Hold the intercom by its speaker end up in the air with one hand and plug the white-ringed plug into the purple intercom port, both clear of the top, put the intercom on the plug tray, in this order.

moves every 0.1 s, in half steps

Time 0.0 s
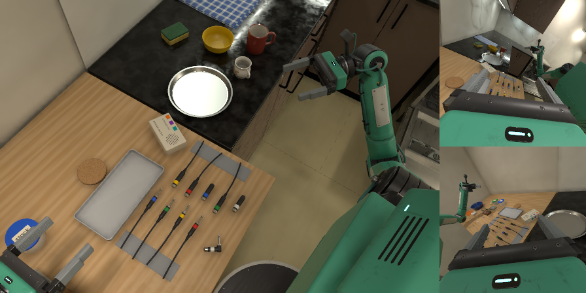C560 R561676401406522476480519596110e650736371 L441665297554513583582470451110e452722197

R501498499 L501498499
R501494499 L501494499
R501480499e499482501 L501480499e499482501
R501464499e500464500 L501464499e501464501
R503450497e499452501 L502450496e499452501
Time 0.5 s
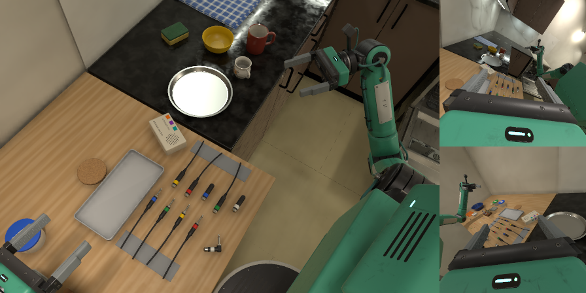C560 R561670402406522476480519596110e650732371 L441660297554513583582470451110e452718197

R503444497e500450508 L502444496e496450504
R500448497e501452507 L501448499e496454504
R500454497e500456503 L501454499e497456503
R501458499e499460499 L501458499e501460501
R501462499e499460496 L503462497e503460500
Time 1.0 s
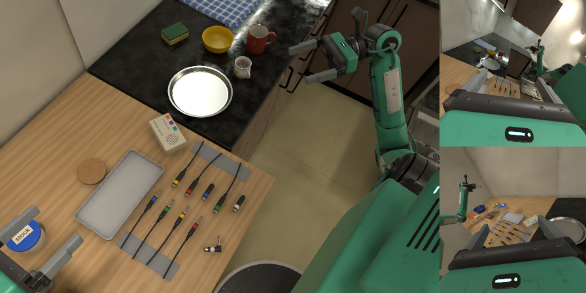C560 R561659402406522476480519596110e650720372 L441648297554513583582470451110e451706198

R501472499e500468492 L503474497e507468499
hold
hold
hold
hold
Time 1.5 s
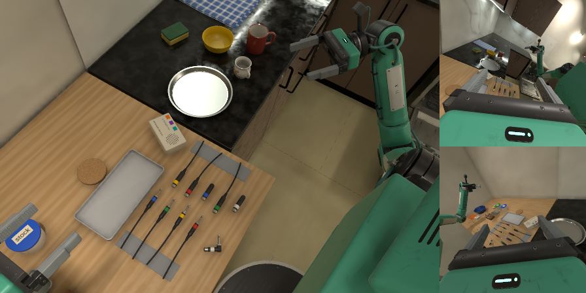C560 R561656402406522476480519596110e650716371 L441645297554513583582470451110e452702197

hold
R486508491 L516512499500500500470
R464524485501504499500 L530532499499498501500
R438540481500510494500 L547554503497496503500
R426550480500516492500 L556570504496492507500
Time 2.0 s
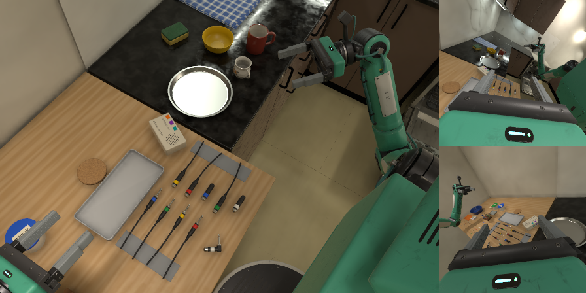C560 R551662399405525480485519597110e649717369 L448654297552515584583471453080e457706194

R420556480500524489500 L564580506491488511500
R421556481499532484500e486512494 L566582506487486512500
R423554482498536483500 L566584506485484514500
R424554484499536484500 L563586509485484517500e546520459
R425554485500536483500 L562584510485484517500
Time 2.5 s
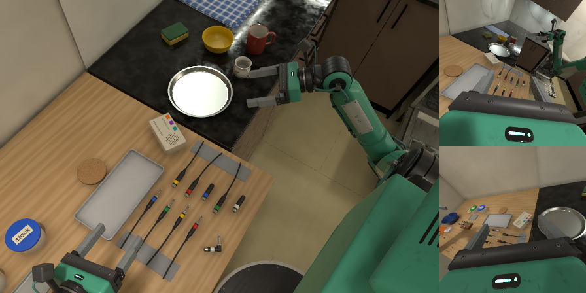C560 R530677395408538507516520597110e645720368 L465676300538530588592478468080e470713181

R428554485499536482500 L562584513485484514500
R428554485499536482500e411530499 L563586514485482514500
R430556484499536484500e399536486 L562584516485482514500
R431556485499536484500e394536479 L560582520487484515500
R435554487498534483500e401526480 L555578523488486514500
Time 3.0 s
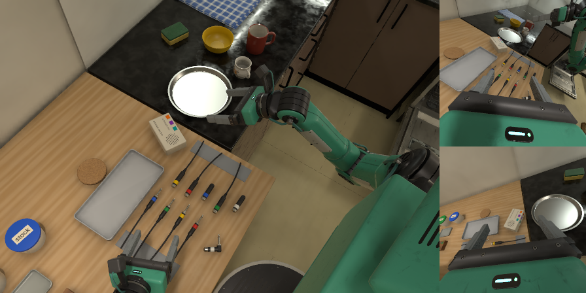C560 R511692391422552534548517586110e623728367 L481699305519544587598487485080e481719176

R451542489500526486500e436502505 L543562520490488510500
R465524489500516492500e494448578 L531542515493492507500
R473518492500512494500e530386645 L525530512494494506500
R479520498500512494500e525346663 L525528512494494506500
R484526501499514493500e503342640 L524528511496494504500
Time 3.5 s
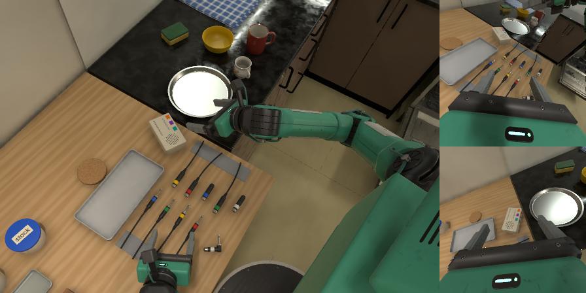C560 R501700389432557546562512577110e618710389 L489710309510550586599492493080e491726180

R480528499497514491500e473356608 L525532509496494504500
R475532499497516491500e449386574 L532538508494494506500
R470536498497518491500e432424542 L538540508494494506500
R468538495497520489500e423458521 L542542507494494506500
R459552495498524486500e402480502 L554556499494494506500
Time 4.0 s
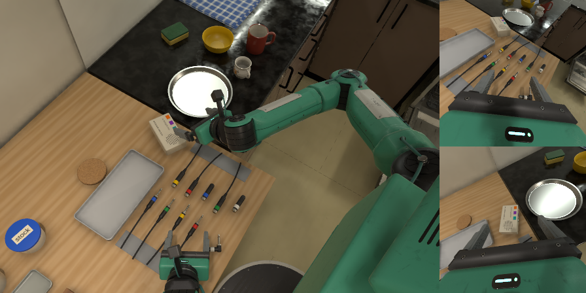C560 R494710389446563555575507565110e605685406 L498720312503555584600497498080e503732183

R448568494498528486500e393498486 L564566486494494506500
R446578499499526487500e403506479 L564568472496494504500
R453578500499518490500e424506478 L557562465496496504500e596488450
R467562503500510494500e451504486 L545548469e592490463
R480542502e472500491 L529530478e573490478
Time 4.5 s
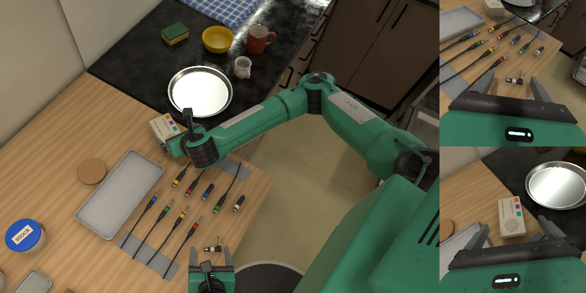C560 R482729389463568563586500551110e583685402 L512736305498557582600500502080e527731172

R491520503e489500497 L513514488e539494488
R497506500e496500498
L501500499
hold
hold
R501496499
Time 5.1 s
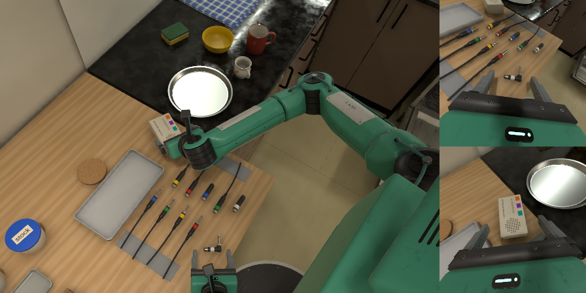C560 R481731390462568563586500552110e582685402 L513737304498557582600500502080e532730171

hold
R502494496 L503498497
hold
hold
hold
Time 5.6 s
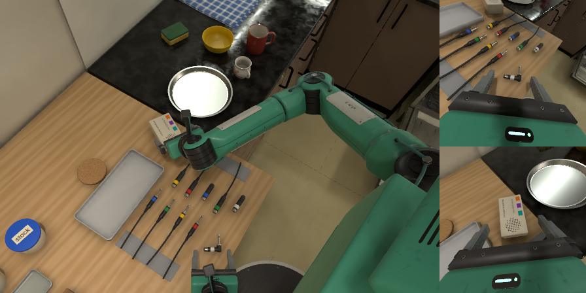C560 R481730389462568563586500552110e582685402 L513737304498557582600500502080e532730171

R497514500500500500490e494498500 L503508506500500500485e508504509
R496532501e490494498 L504518513e514508515
R493548504e486492500 L502526517e514510517
R491554508500498500500e486490500 L502526517e507508516
R490548510e486492500 L504524513e503506511
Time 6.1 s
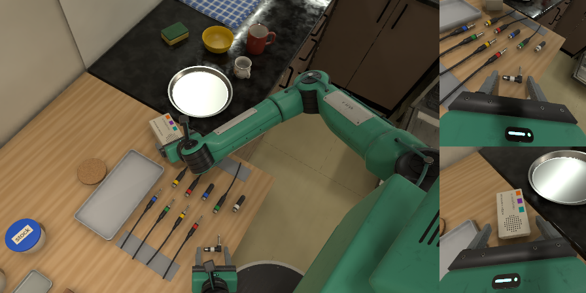C560 R479738390462568563586500552100e579684402 L513741307498557582600500502065e535732174

R494536508e487494498 L503520509e501504507
R497528506e490498498 L501516504e500502506
R498520504e493498498 L500512503e498502504
R499510501 L501508501e497502503
Le497502503
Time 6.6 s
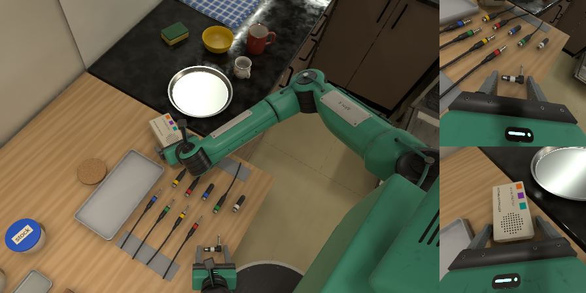C560 R478747392462568563585500552100e577683401 L514746309498557582600500502065e535732175

hold
R503498500500500500460 L501498499500500500460
R503498500500500500460 L501498499500500500460
R501498499500500500460 L501498499500500500460
R501498499500500500460 L501498499500500500490
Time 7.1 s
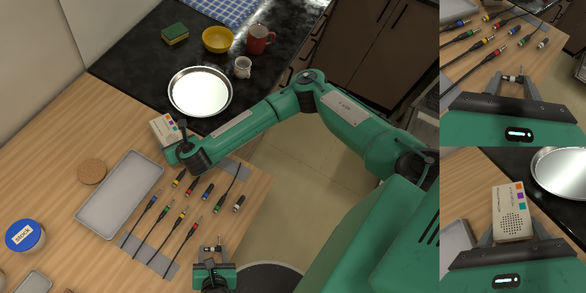C560 R478747392462568562585500552075e577683401 L514746309498558582600500502051e535732175

R501498499500500500490 L501498499500500500490
R501498499500500500490 L501500499500500500490
R501498499500500500490
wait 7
R501500499
hold
hold
R501478499 L500476500e504504510
R502452496500498500500 L499450501500502500500e504508518
R502428490500490500500 L488422508503506503500e477516533
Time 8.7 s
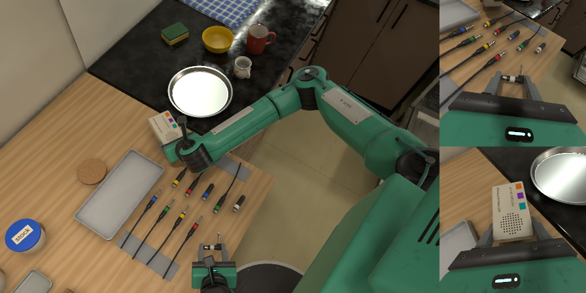C560 R478741392461568562584500554075e577681402 L513739309499557582600500501051e536733176

R505424482500478500500 L480410516503512506500e438524548
R505436476501470501500 L474416522504524510500e400520551
R505454473501464501500 L473430523505532514500
R505468473500462500500 L474446519507536516500
R506474472500462500500 L478456518507536516500
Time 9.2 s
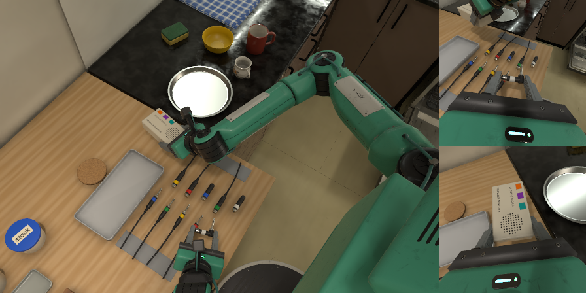C560 R479728386445568547565500576075e586672408 L506721315513555583597512477051e512736187

R508478470500462500500e535472516 L480462516507536516500
R511482468500462500500e534472515 L481464515507536516500
R511482468501462501500e531474512 L480466514507536516500
R511484468501462501500 L478468515507536516500
R511486468500462500500 L478468515504536516500
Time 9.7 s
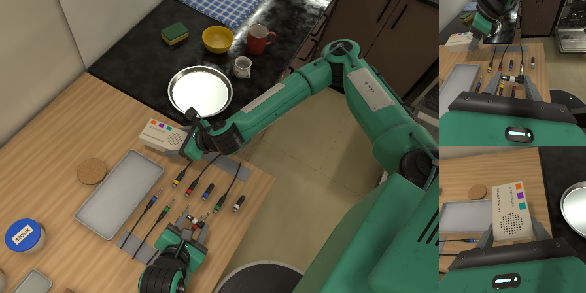C560 R481724378431568526535500594075e595665412 L501713319531554578581528448051e486729194

R512486466500462500500 L478468515504536516500
R514488465503462500500 L478468515507536516500
R515486466504462502500e517470506 L478468515507536516500
R514486468507464502500 L477470514507536516500
R512488469510464502500 L477470514507536516500
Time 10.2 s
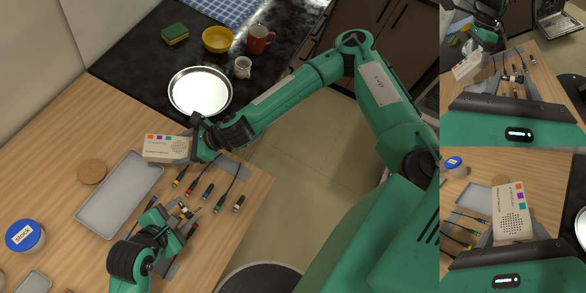C560 R484722369426568503501496600075e601658414 L494705324547556568555541428051e469721203

R514488468513464502500 L477470514505536514500
R515488469514464503500 L477470514504536516500e460472554
R513486471514466503500 L477470514505536517500
R513488471515466505500 L477470514505536517500
R514488468514466506500e497466503 L474470513507536516500
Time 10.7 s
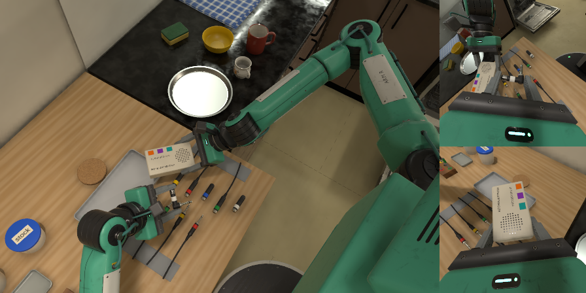C560 R488719362426566488469482594075e603651415 L488698328559561553522551417051e458712217

R514488468513464507500e496466501 L474472513507536516500
R514486468513464507500e501476501 L474472513505534517500
R515488469513466507500e500482500 L476470512505534517500
R515488469512466510500e497478500 L474470511505536517500
R515488469511466512500e499478501 L473472512505536514500
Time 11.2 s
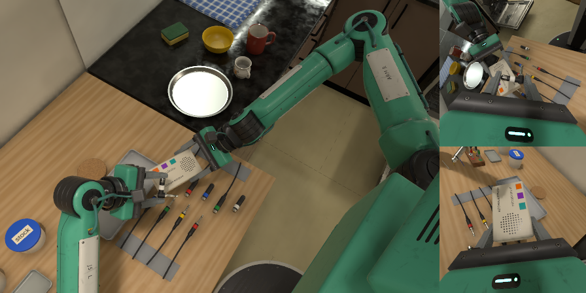C560 R491716354427562472443469576075e603644415 L480691332563568536487555418051e450703230

R515486469510464510500e490466498 L474472513505536514500e486476535
R515486469510464510500 L474472513505536517500e473446547
R515486466510466513500 L474472516505536517500e459422539
R516486465509466516500 L471472516505534517500e457410530
R518484461509468516500 L477478522505534517500e467412535
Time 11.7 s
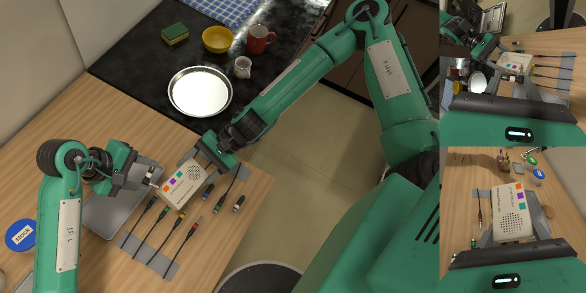C560 R495713346432557454427455552075e600634415 L473684336562576519454555430051e442686241

R520482457509472516500 L487488527507534516500e475416538
R522484457505480511500 L515520516505530514500e487450524
R521486464503488509500 L541548500504524513500e501496510
R513488476 L547550491504514507500e508522503
L536536491
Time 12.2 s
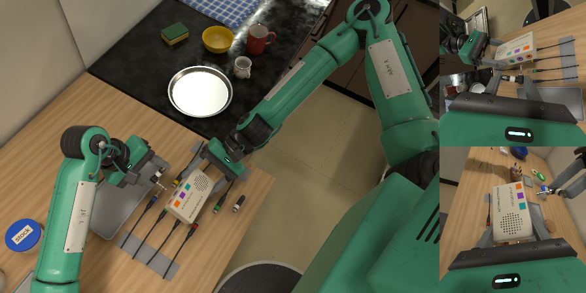C560 R499710338434554448425448541075e600634415 L478691339557582509435551444051e439677246

L519518493
L507504496500500500500
hold
hold
R502498496499498501500
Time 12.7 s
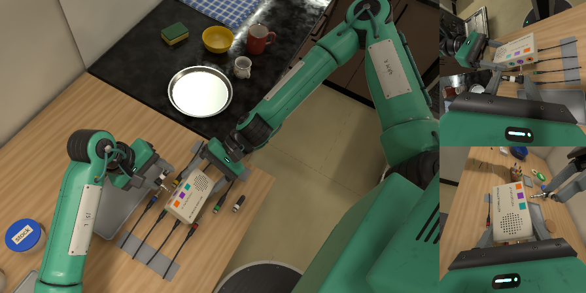C560 R499710338434554448425448541075e600633415 L480694338557582509435551444051e440679245

hold
R500498497 L500498497
L499498496
hold
hold
hold
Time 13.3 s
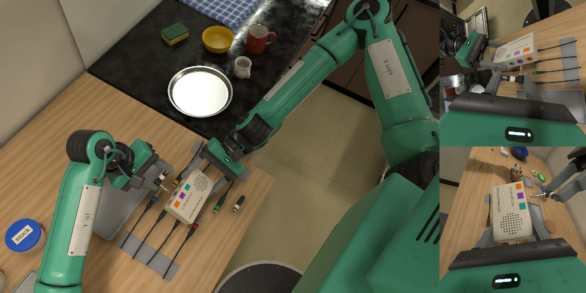C560 R499710338434554447425448540075e600633415 L480694338557582509435551444051e440679245

L506500500
L513502502501500501500
L514504500
L511504497501498501500
L510504496
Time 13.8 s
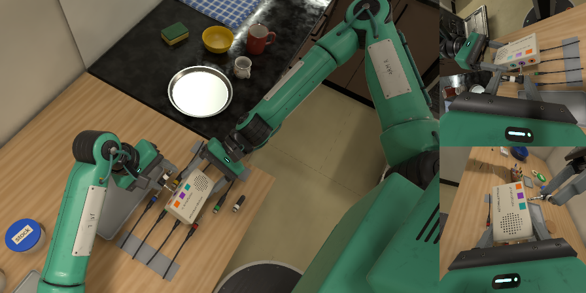C560 R499710338434554447425448540075e600633415 L482695339556582510434551444051e440680245

L510504493
L513506490
L514510489
R499496499500502500500 L519510488501498499500
R501498499 L519512485500498497500
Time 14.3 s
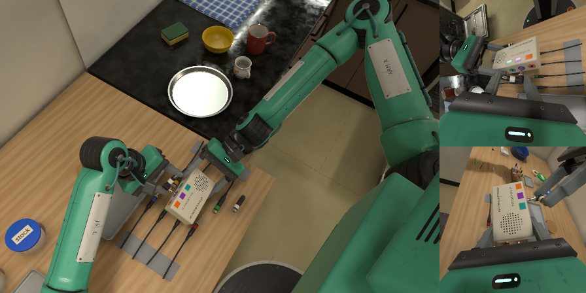C560 R499711337435554447424448540075e599633415 L486697337555582511435551444051e440682243

L520512486502498496500
L520512486503500494500
L516508488512506492500
R494492503 L515506486522514485500
L513504485526520481500
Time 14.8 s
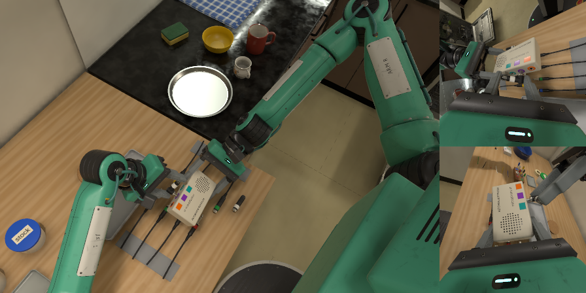C560 R500711337436556446423449538075e598630414 L488699335560578516436560452051e441686238

L513504485527522482500
L515506486526522484500
L513506488526522484500
L515506486527522482500
L515508486526520484500
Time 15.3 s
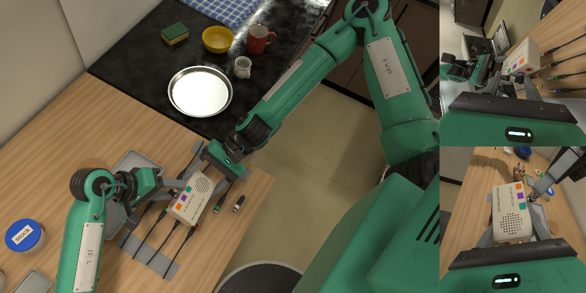C560 R500711337436556446423449538075e598631414 L489699332574564523439577481051e445694231

L517510486516514491500
L519510488
L520512489
L519512488497502497500
hold
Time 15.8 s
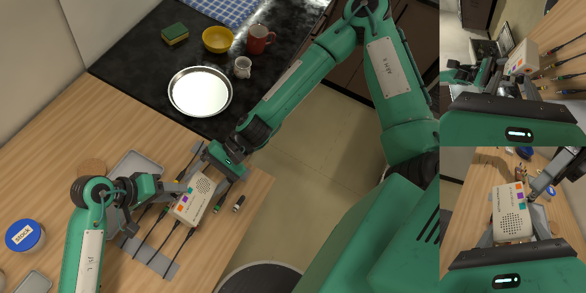C560 R501712336437556446422448536075e597630414 L490700331577559525442581491051e446697229

L514508492497504497500
L507502499496506498500
L501496504496508501500
L494492508496508504500
L493492510497506503500
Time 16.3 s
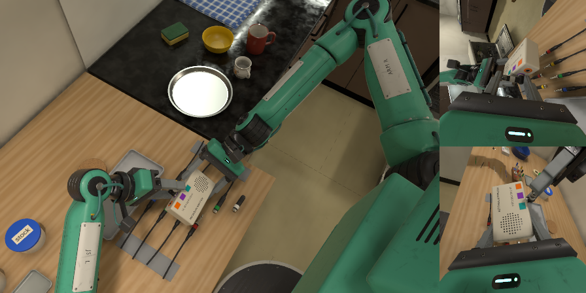C560 R499711338435555448425448540075e599632414 L489698333577560521440580491051e446696232

L493492507498504504500
L496494501500502503500
L499498496
L503502494
L502500496500498500500
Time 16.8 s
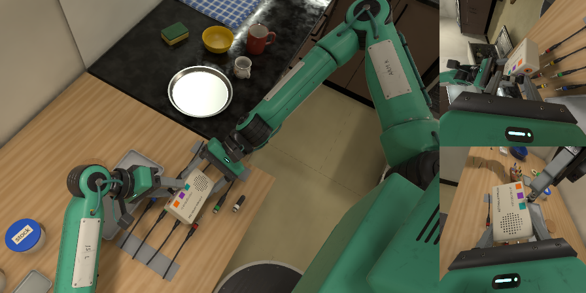C560 R499710338434554448425448541075e600634415 L488698333577561520440579492051e445695233

hold
hold
L500500497501500501510
hold
hold
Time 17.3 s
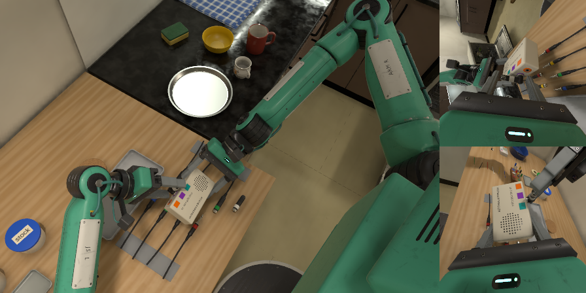C560 R499710338434554448425448541075e600633415 L488698333577561520440579492061e445695233

hold
L500496497
L494486494
L485472490500500500512
L474458484
R500498497 L464448476
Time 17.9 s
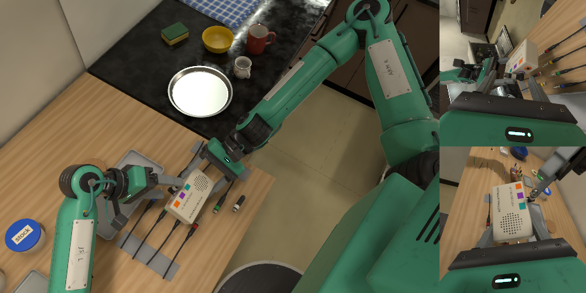C560 R499710338434554448425448541075e600633415 L486695332577561520440579491072e444693232

R493498496503504500500 L451444463
R486498494507508499500e496532501 L443446449
R475500494513514496500e487544501 L438458438
R466500493514520495500e475548499 L438472429
R455500493516524491500e446532493 L437480425
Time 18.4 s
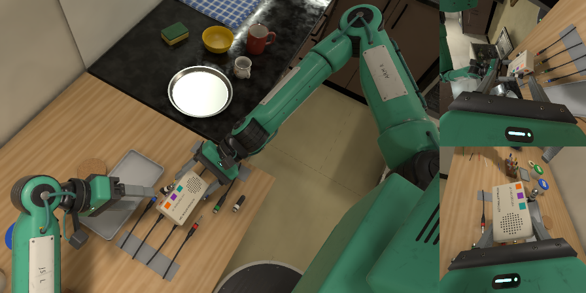C560 R494711337431560459427447543075e597641415 L470682318577561521440579491073e439686221

R449502493513524485500e424512487 L438482423500502500500
R444504493509522480500e409484479 L442484428e497490470
R438506498506518478500e402464472 L448484436e496480455
R433516508501512475500 L462488451
R429522515495508472500 L474490464
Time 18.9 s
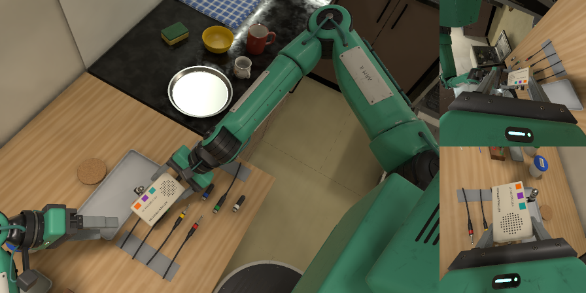C560 R478714337439576476426457552075e575637409 L455678301577561520440579492073e438681207

R433526525487502474500 L489496483
R437528532479498478500e455508479 L499498496
R444530540474498484500e484572498
R454534541471496487500e493606501
R459536541469494491500
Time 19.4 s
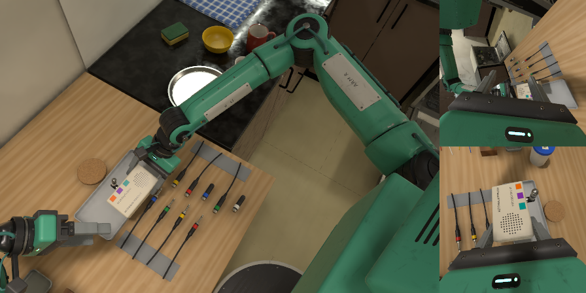C560 R461722345456581460419483556075e564643404 L453678299577561520440579492073e438680206

R461538540469492494500 L504498499
R462536539470492498500
R466538537473492501500
R475530529480494502500
R485518519487498504500
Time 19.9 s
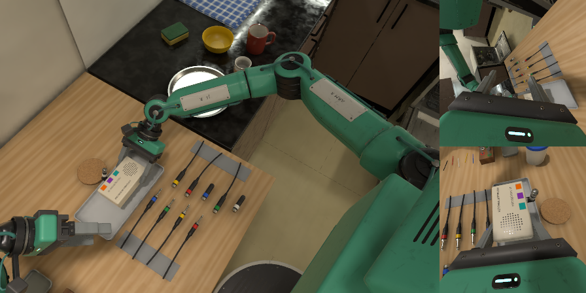C560 R451732354462570440415499552075e561668400 L453678299577561520440579492073e438680206

R494508508 L504498499
R501500504497500503500
R503496500
R503496500500500500500
hold
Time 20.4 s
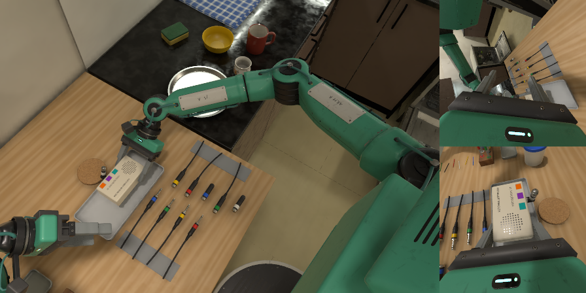C560 R450734356461567437415500552075e561670399 L453678299577561520440579492073e438680206

hold
hold
hold
L504498502
L506498503
hold
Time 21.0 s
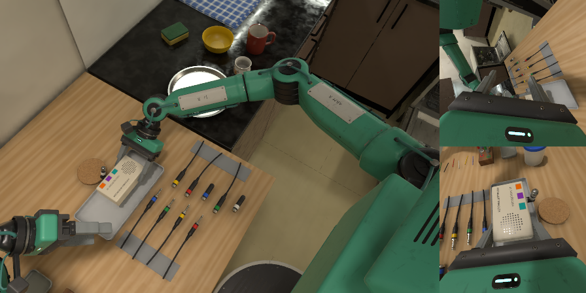C560 R450734356462567437415500552075e561670399 L453678299577561520440579492073e438680206

hold
hold
R503514494
R503534489499498501500
R503544489
R502542493
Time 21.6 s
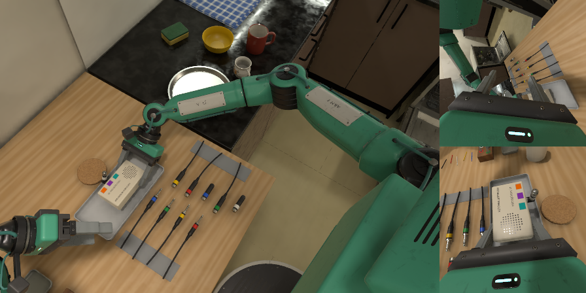C560 R450740354462567436414500551075e560674397 L453678299577561520440579492073e438680206

R503532497
R504522499
hold
R503500500
hold
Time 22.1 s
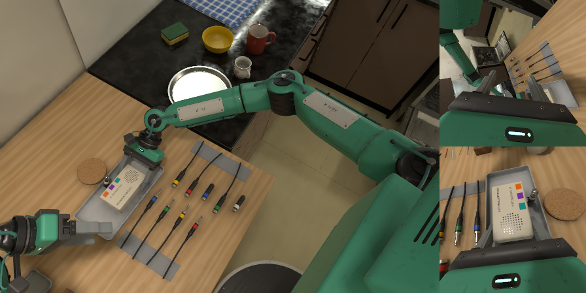C560 R450746354462567436414500551075e559678395 L453678299577561520440579492073e438680206

hold
R503498500501500501513
hold
hold
R501498499500500500500
R504488502
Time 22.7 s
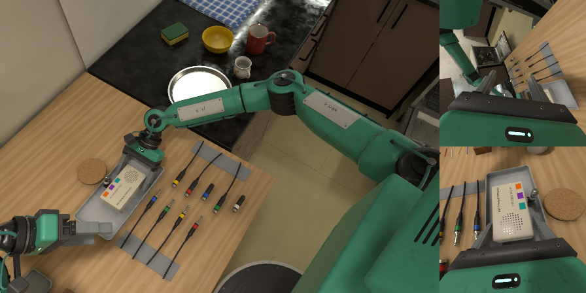C560 R450746354462567436414500551088e559678395 L453678299577561520440579492073e438680206

R508472506
R512448513
R515428519
R528418523e526450530
R546416525
